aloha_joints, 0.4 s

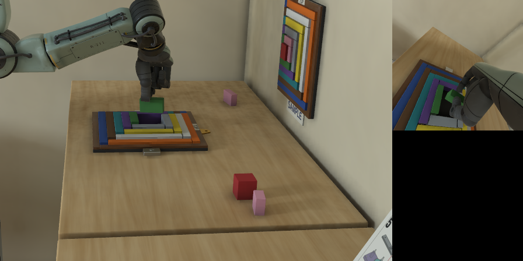R joints -42 -1 113 36 -100 -67, 270 340 79, 1 0 -100, -49 87 0, 6, tips 22 37 129, 24 70 131, 8 54 76, -14 51 68. Torso joints 718. Base. Camera 1295 -821 542, -57 75 -33, 79 61 5
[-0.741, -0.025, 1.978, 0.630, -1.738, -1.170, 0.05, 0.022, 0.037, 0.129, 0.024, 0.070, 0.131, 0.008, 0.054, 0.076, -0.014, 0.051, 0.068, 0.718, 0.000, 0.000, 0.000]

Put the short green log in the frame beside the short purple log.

[-0.816, 0.047, 1.890, 0.677, -1.842, -1.329, 0.00, 0.023, 0.045, 0.126, 0.025, 0.063, 0.127, 0.008, 0.054, 0.076, -0.014, 0.051, 0.068, 0.718, 0.000, 0.000, 0.000]
